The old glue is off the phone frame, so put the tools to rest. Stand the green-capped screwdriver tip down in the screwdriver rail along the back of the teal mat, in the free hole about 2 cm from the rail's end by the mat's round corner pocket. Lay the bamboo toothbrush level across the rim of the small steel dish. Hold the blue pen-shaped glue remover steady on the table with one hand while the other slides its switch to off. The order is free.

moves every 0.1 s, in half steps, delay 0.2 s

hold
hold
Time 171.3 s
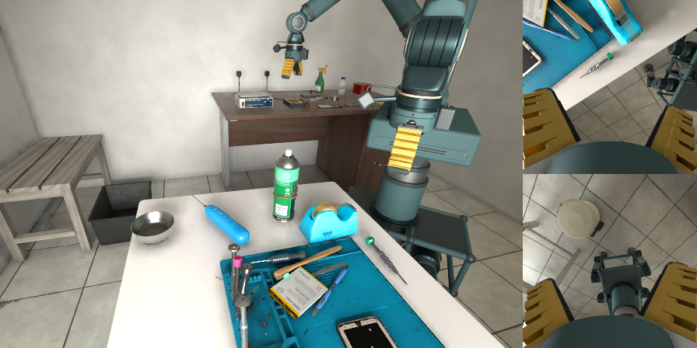C528 R532545550500600500549500587087e605453556 L566555369500600500549500587087e594443416

hold
hold
hold
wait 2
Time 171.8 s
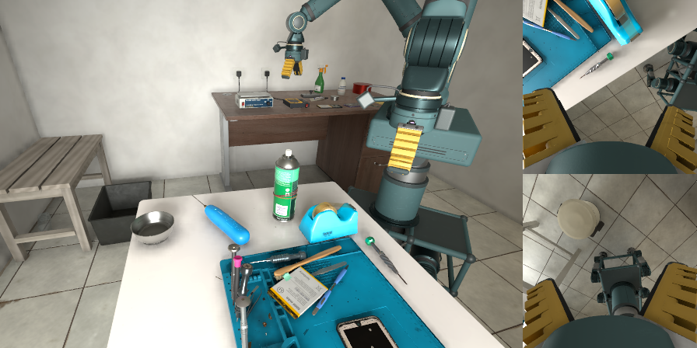C528 R532545550500600500549500587087e605453556 L566555369500600500549500587087e594443416

hold
hold
hold
hold
hold
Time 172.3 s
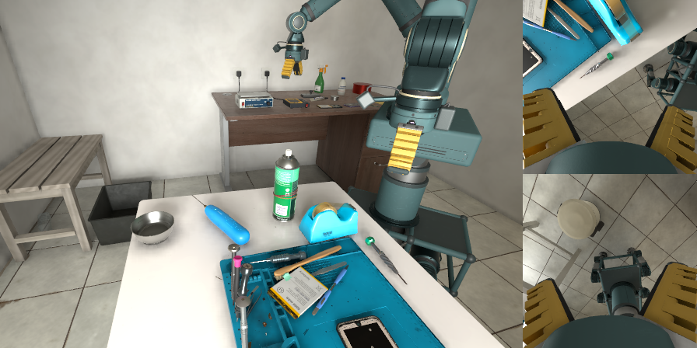C528 R532545550500600500549500587087e605453556 L566555369500600500549500587087e594443416

hold
hold
hold
hold
hold
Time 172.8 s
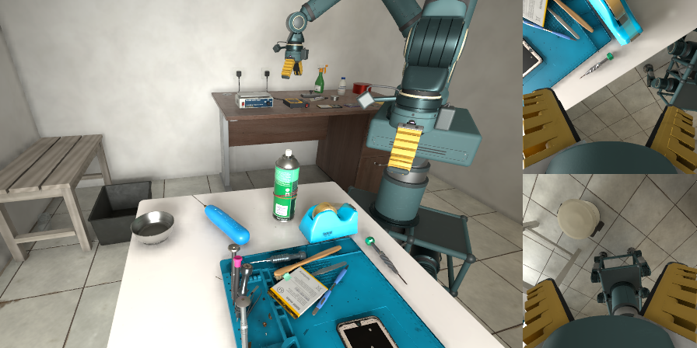C528 R532545550500600500549500587087e605453556 L566555369500600500549500587087e594443416

hold
hold
hold
hold
hold
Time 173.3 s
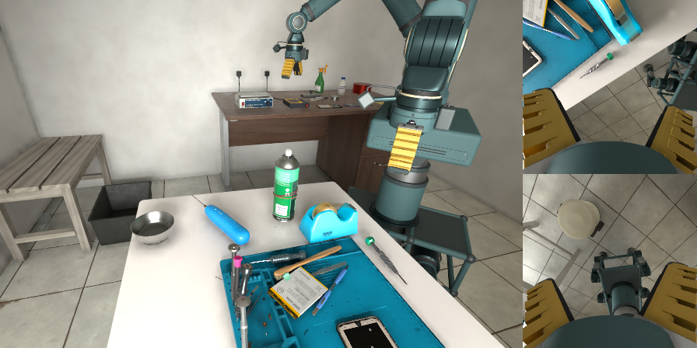C528 R532545550500600500549500587087e605453556 L566555369500600500549500587087e594443416

hold
hold
hold
hold
hold
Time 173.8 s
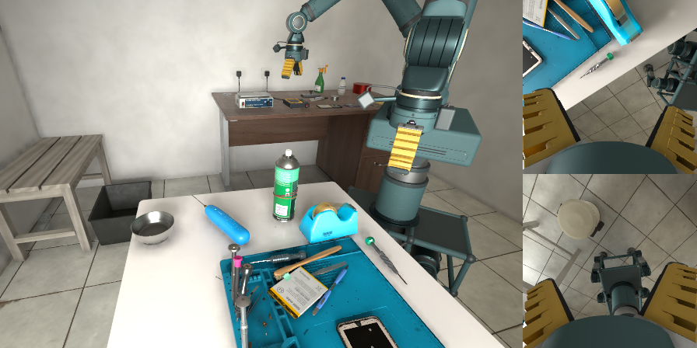C528 R532545550500600500549500587087e605453556 L566555369500600500549500587087e594443416

hold
hold
hold
hold
hold
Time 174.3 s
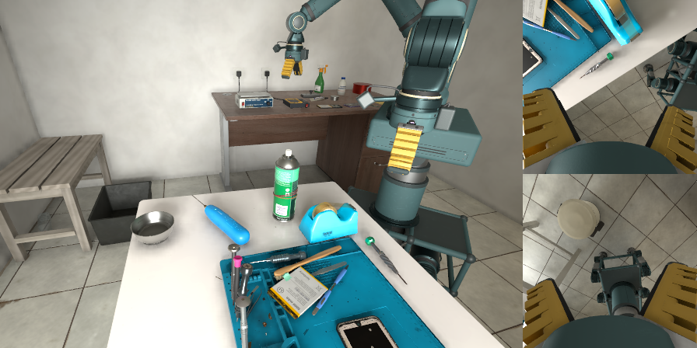C528 R532545550500600500549500587087e605453556 L566555369500600500549500587087e594443416

hold
hold
hold
hold
hold
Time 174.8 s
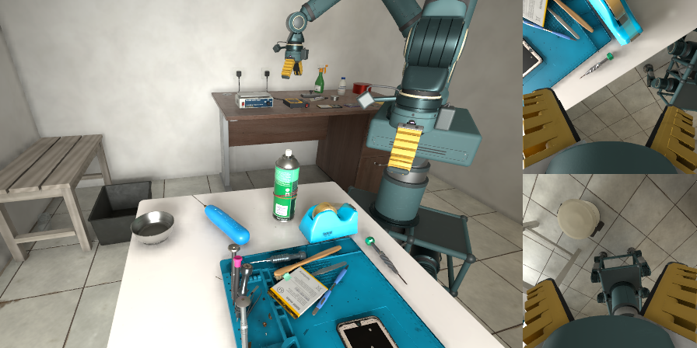C528 R532545550500600500549500587087e605453556 L566555369500600500549500587087e594443416

hold
hold
hold
hold
hold
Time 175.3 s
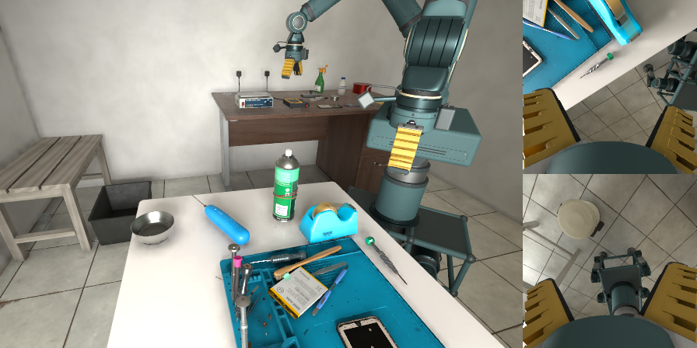C528 R532545550500600500549500587087e605453556 L566555369500600500549500587087e594443416

hold
hold
hold
hold
R500508500e500508500 L500508500e500508500
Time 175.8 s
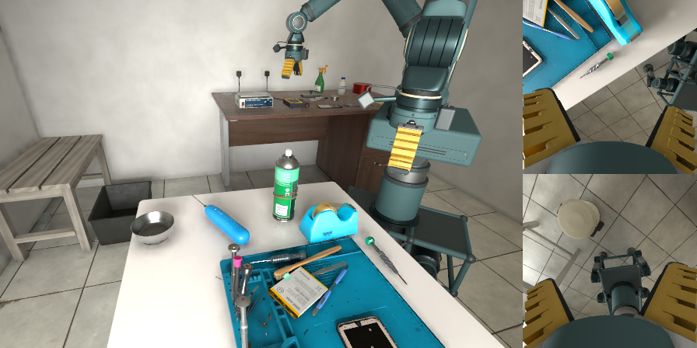C528 R532545550500600500549500587087e605453556 L566555369500600500549500587087e594443416

R500522500e500522500 L500522500e500522500
R500538500e500536500 L500538500e499538498
R500550500e497544500 L500550500e497546497
R500554500e496546501 L500554500e496548495
R500548500e497544500 L500548500e497544497
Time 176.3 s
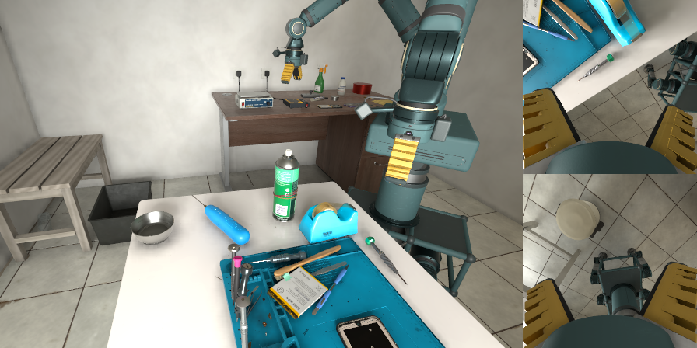C528 R533552550500600500549500587087e604459556 L566563369500600500549500587087e593450416

R500540500e500540500 L500542500e500540500
R500538500e502540499 L500538500e501540502
R500536500e503540500 L500536500e503540503
R500532500e506540500 L500530500e505538506
R500518500e506526500 L500518500e505526506
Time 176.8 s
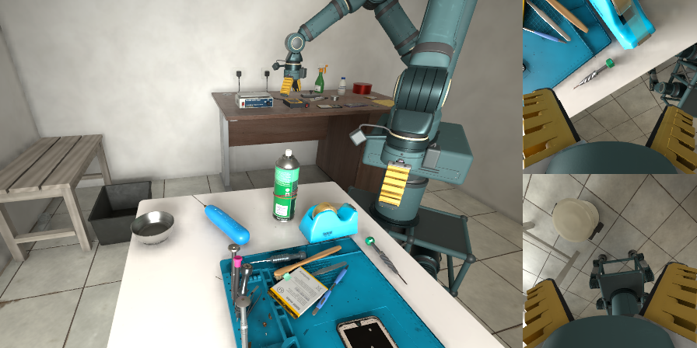C528 R533564550500600500549500587087e604471556 L566575369500600500549500587087e593461416

hold
hold
hold
hold
hold
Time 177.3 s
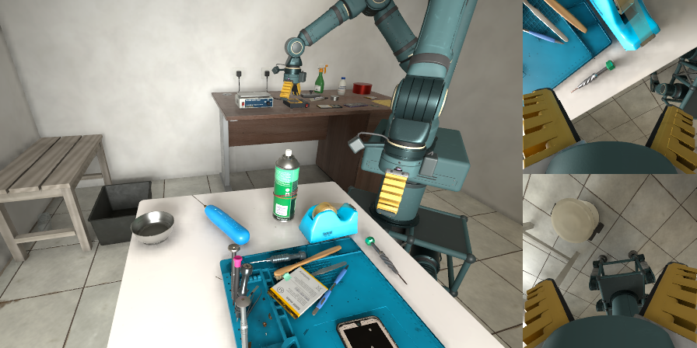C528 R532566549500600500549500587087e605474556 L566577369500600500549500587087e594464417

hold
hold
hold
hold
hold
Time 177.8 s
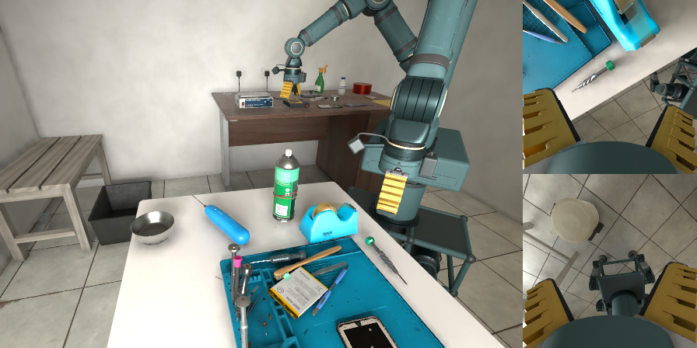C528 R533566550500600500549500587087e605474556 L566577369500600500549500587087e594464416

hold
hold
hold
hold
hold
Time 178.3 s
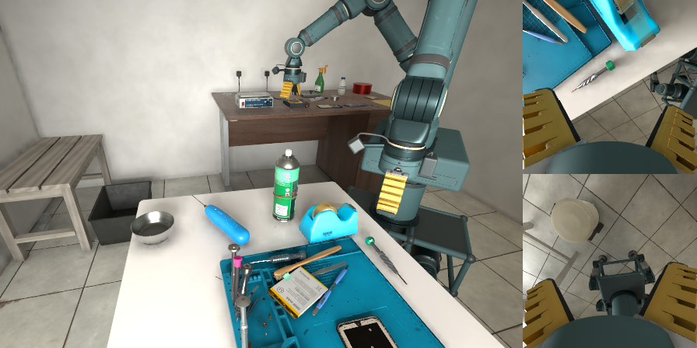C528 R533566550500600500549500587087e605474556 L566577369500600500549500587087e594464416

hold
hold
hold
hold
hold
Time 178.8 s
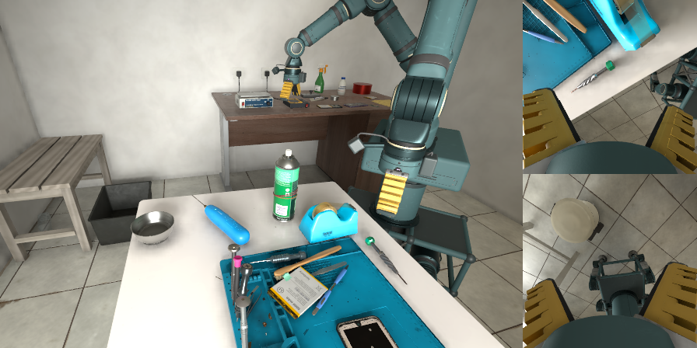C528 R533566550500600500549500587087e605474556 L566577369500600500549500587087e594464416

hold
hold
hold
hold
hold
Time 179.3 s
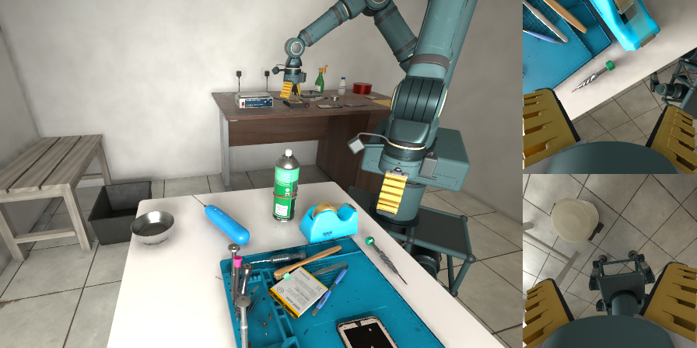C528 R533566550500600500549500587087e605474556 L566577369500600500549500587087e594464416

hold
hold
hold
hold
hold
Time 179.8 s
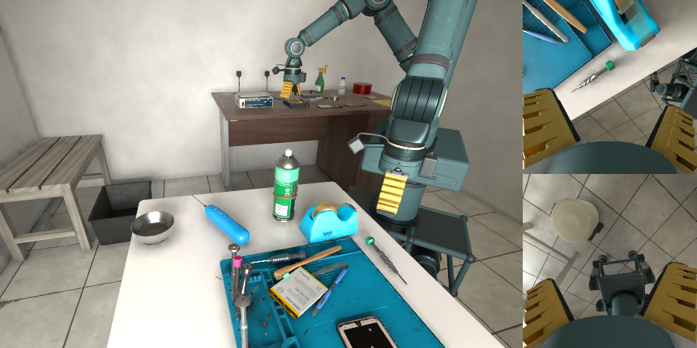C528 R533566550500600500549500587087e605474556 L566577369500600500549500587087e594464416

hold
hold
hold
hold
hold
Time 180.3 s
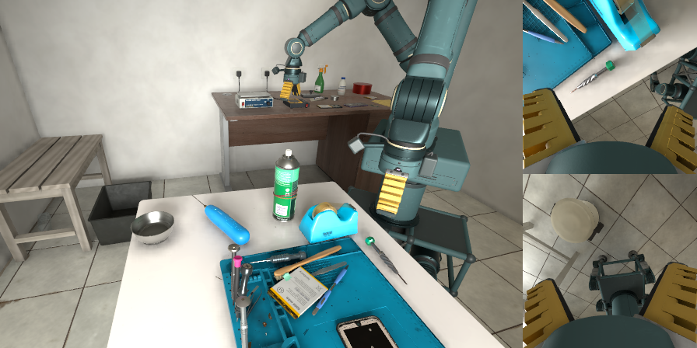C528 R533566550500600500549500587087e605474556 L566577369500600500549500587087e594464416

hold
hold
L492502497500492500460
L481504493500482500460
L471508491500474500460
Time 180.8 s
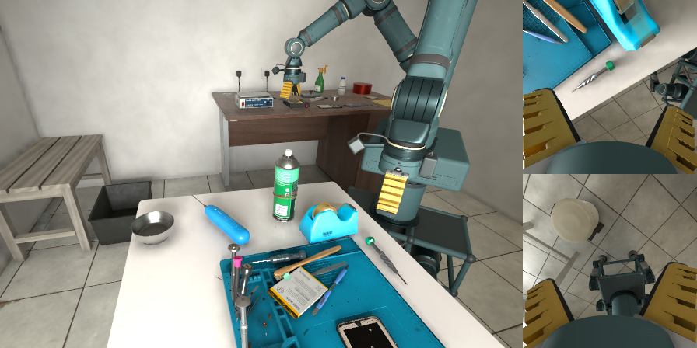C528 R533566550500600500549500587087e605474556 L565577369500600500547500588087e594464416

L467510489500468500500
L463510488500466500500
L461510486500466500460
L461510486500464500461
L461510486500464500500
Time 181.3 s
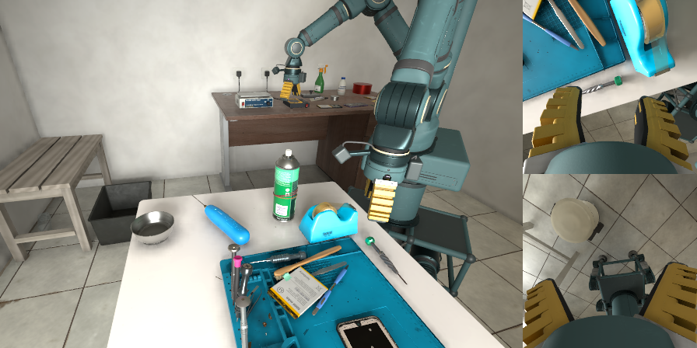C528 R533566550500600500549500587087e605474556 L556579366500600500520500598049e589468412

L461508486498464501500
L463508488500464500500
L463510488500464500500
L461510486500466500500
L461510486500466500500
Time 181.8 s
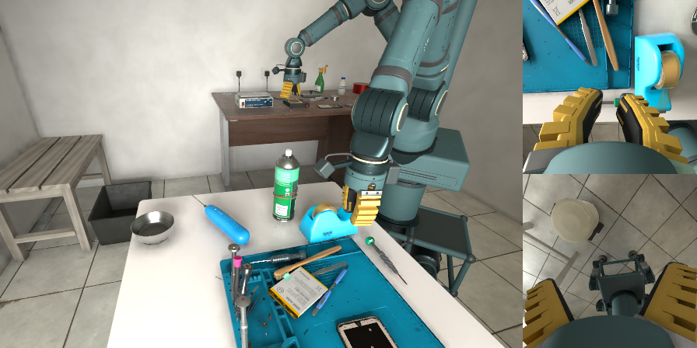C528 R533566550500600500549500587087e605474556 L546582362500600500486500599020e583473409

L463510488500464500500
L463512488498464501500
L463518488498468501500
L472542490500474500500
L482564495500484500500
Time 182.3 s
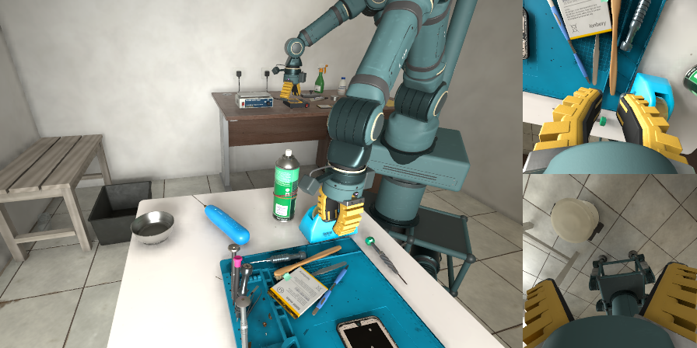C528 R533566550500600500549500587087e605474556 L536585359500600500456500590020e576479406

L492564497500492500500
L497550500
L500528500
hold
hold
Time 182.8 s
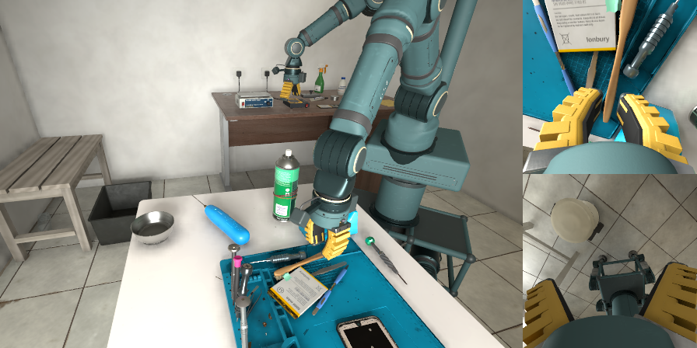C528 R533566550500600500549500587087e605474556 L533599358500600500449500586020e569487401

hold
hold
hold
hold
hold
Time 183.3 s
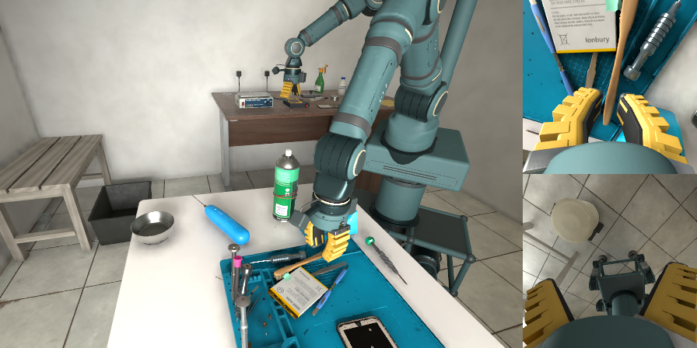C528 R533566550500600500549500587087e605474556 L533599358500600500449500586020e569487401

hold
hold
hold
hold
hold
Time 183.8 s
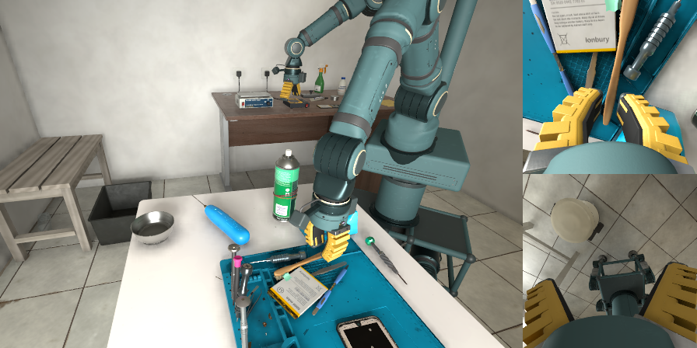C528 R533566550500600500549500587087e605474556 L533599358500600500449500586020e569487401

hold
hold
hold
L500514503
L500528506498500501500
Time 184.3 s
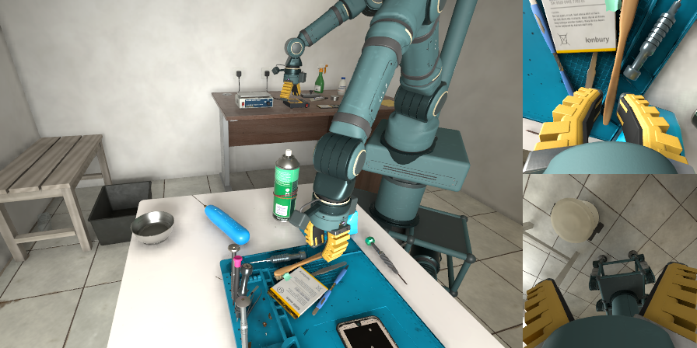C528 R533566550500600500549500587087e605474556 L533599358500600500449500586020e569487401

L498530504
L498522501
L500512500
hold
hold
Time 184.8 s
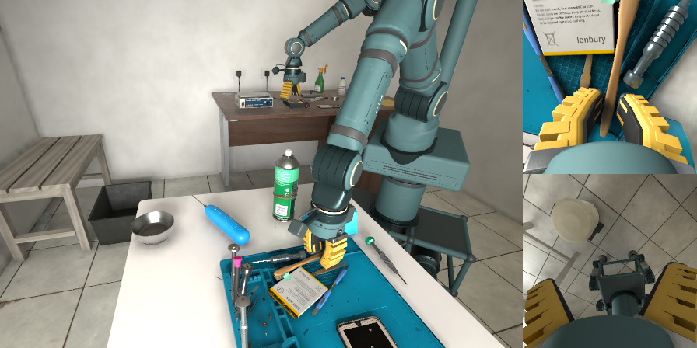C528 R533566550500600500549500587087e605474556 L533604358500600500449500586020e568490400

L498504501
L498506501500500500488
hold
hold
hold
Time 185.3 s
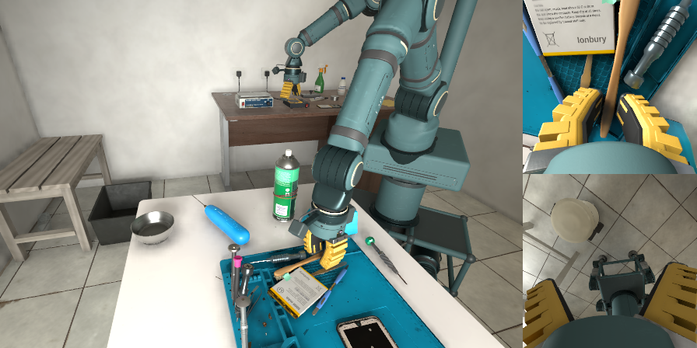C528 R533566550500600500549500587087e605474556 L533604359499600500449500586020e568490400

L502506499
hold
hold
L501498502502500499497
L501490502
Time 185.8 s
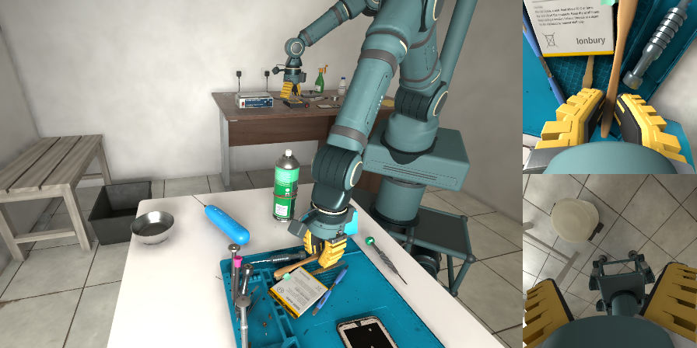C528 R533566550500600500549500587087e605474556 L533604359499600500449500586012e568490400

L500478500
L500472500
L500482500
hold
hold
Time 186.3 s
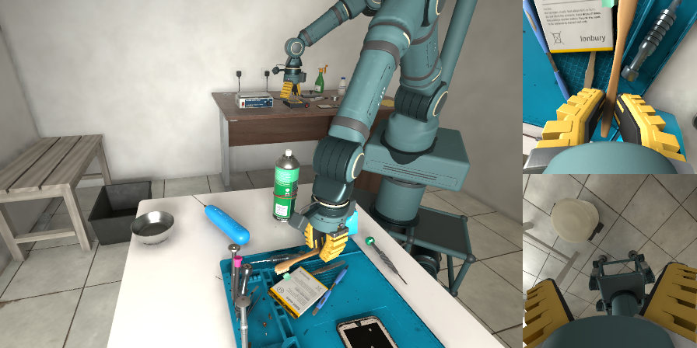C528 R533566550500600500549500587087e605474556 L533600359500600500449500586011e569488401

hold
hold
hold
hold
hold
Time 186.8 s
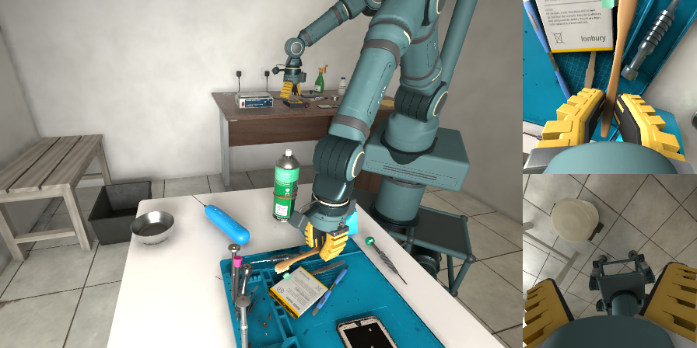C528 R533566550500600500549500587087e605474556 L533600359500600500449500586011e569488401

hold
hold
hold
hold
hold
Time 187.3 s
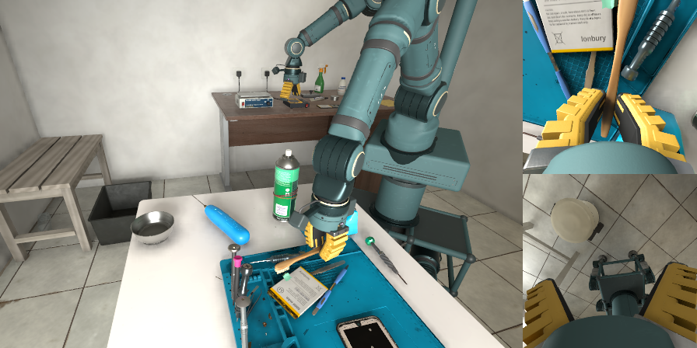C528 R533566550500600500549500587087e605474556 L533600359500600500449500586011e569488401

hold
hold
hold
hold
hold
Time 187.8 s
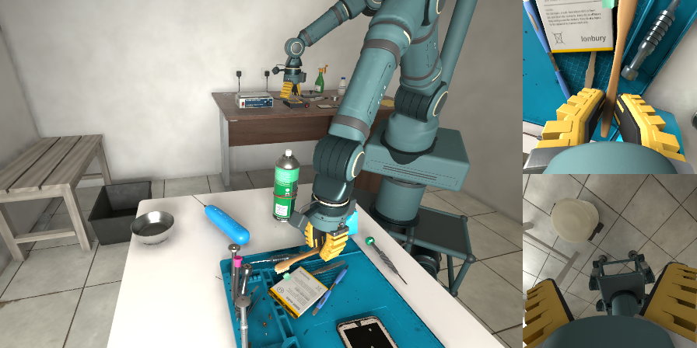C528 R533566550500600500549500587087e605474556 L533600359500600500449500586011e569488401

hold
hold
hold
hold
hold
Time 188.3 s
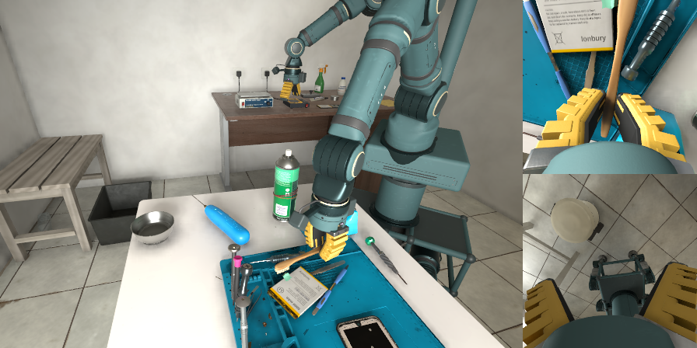C528 R533566550500600500549500587087e605474556 L533600359500600500449500586011e569488401

hold
hold
L500486500
L500472500
L498458501500498500500
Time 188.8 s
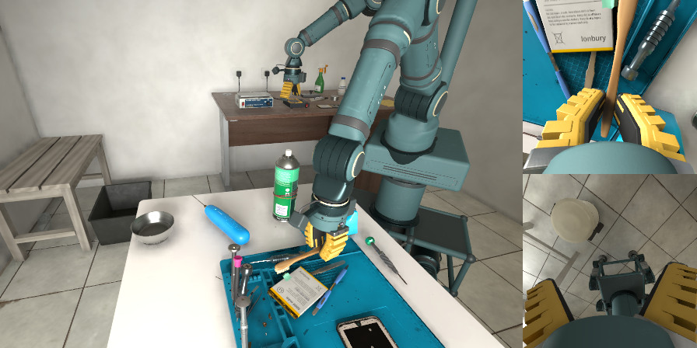C528 R532566549500600500549500587087e605474556 L533598359500600500449500586011e569487402

L494448502500494500500
L480428504501484504500
L463414509504472507500
L444424515505466506500
L425448520505464506500
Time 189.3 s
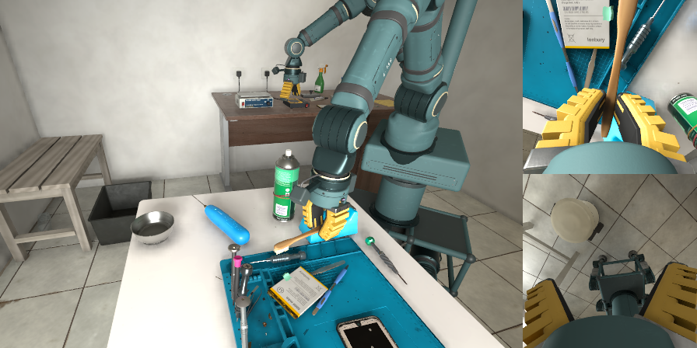C528 R533566550500600500549500587087e605474556 L529582360497600501439497579011e574479407

L409474524505464506500
L400492526507466508500
L396500527505466509500
L393502527504464507500
L396500527504464507500
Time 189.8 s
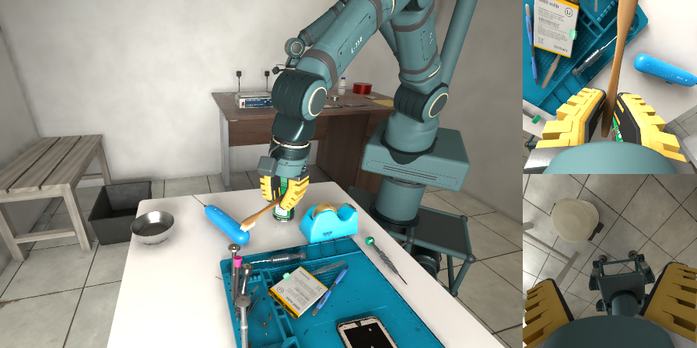C528 R533566549500600500549500587087e605474556 L505575366490599504417489555011e566483410

L395500528505464509500
L398500526505466509500
L396500527504466507500
L395500526504464507500
L393502527505464509500
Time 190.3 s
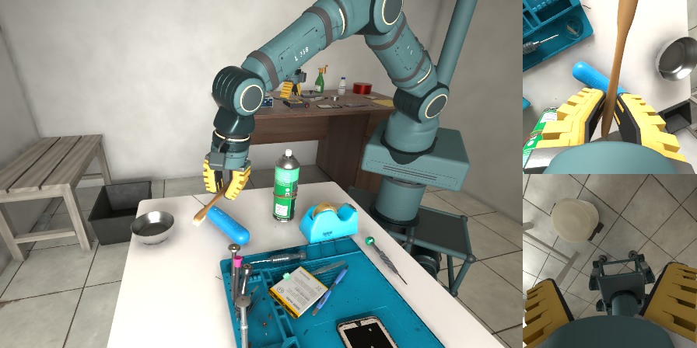C528 R533566550500600500549500587087e605474556 L477575373482598504405482525011e551495414

L398506526505464509500
L402514525505464509500
L413538523504464507500
L429562517504468507500
L457566508502478506500
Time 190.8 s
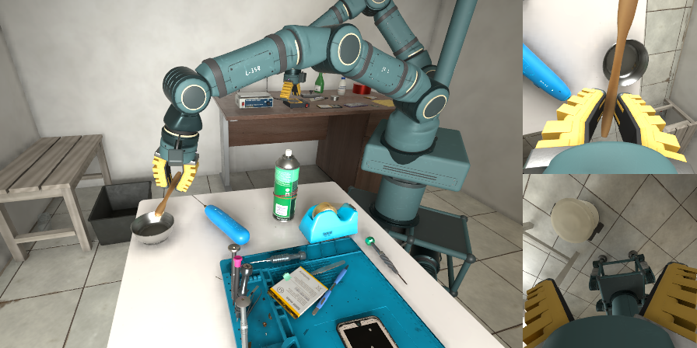C528 R533566550500600500549500587087e605474556 L451579380475597501403475492011e537518418

L482552500501490504500
L494528500
hold
L499500498498500501500
hold
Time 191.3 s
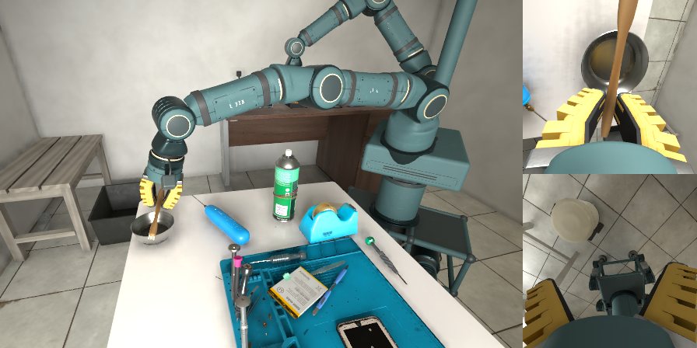C528 R532566550500600500549500587087e605474556 L445590382473596500405473482011e534532418

hold
hold
hold
hold
hold
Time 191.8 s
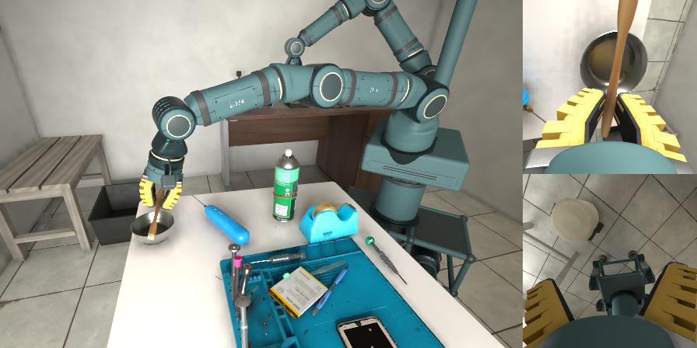C528 R533566549500600500549500587087e605474556 L445590382472596499406473482011e534532419

hold
hold
hold
hold
hold
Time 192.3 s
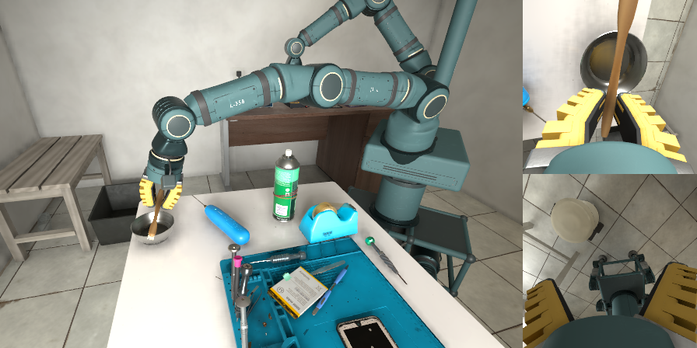C528 R533566550500600500549500587087e605474556 L445590382472596499406473482011e534532419

hold
hold
hold
hold
hold
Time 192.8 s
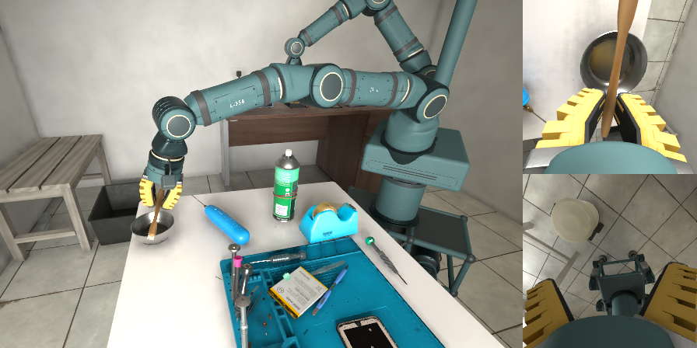C528 R533566549500600500549500587087e605474556 L445590382472596499406473482011e534532419

hold
hold
hold
hold
hold
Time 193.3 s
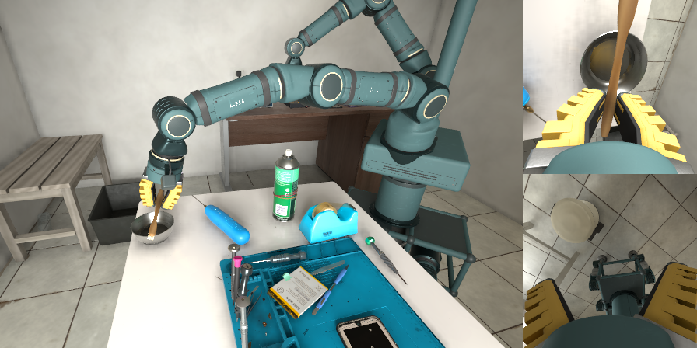C528 R533566549500600500549500587087e605474556 L445590382472596499406473482011e534532419

hold
hold
hold
hold
hold
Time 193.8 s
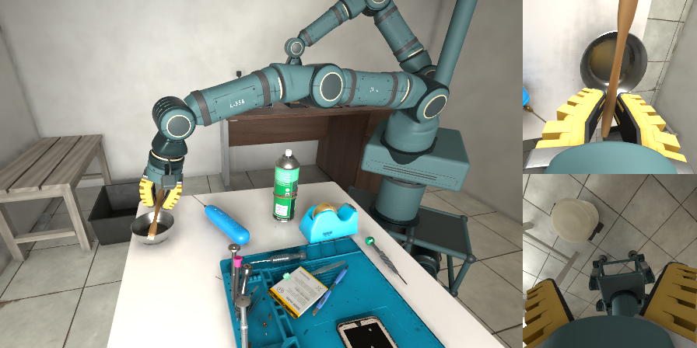C528 R533566549500600500549500587087e605474556 L445590382472596499406473482011e534532419

hold
L498512501
L498522504
L497524503
L498518501500500500516
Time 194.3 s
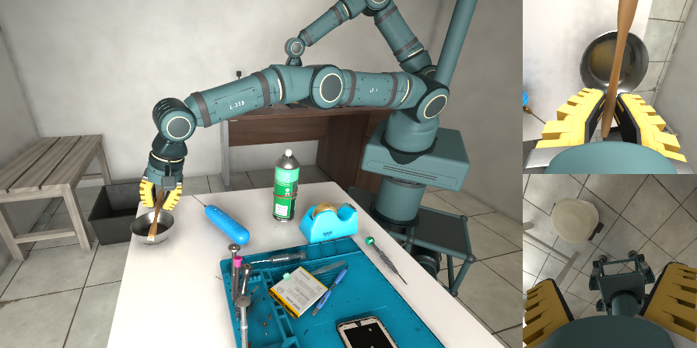C528 R533566550500600500549500587087e605474556 L445592382472596499406473482011e534533419

hold
hold
hold
L500500500
hold
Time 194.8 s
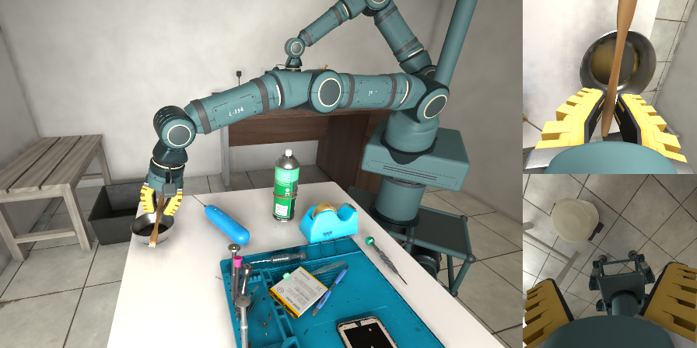C528 R533566550500600500549500587087e605474556 L445594382472596499406473482026e533535419

hold
hold
hold
hold
hold
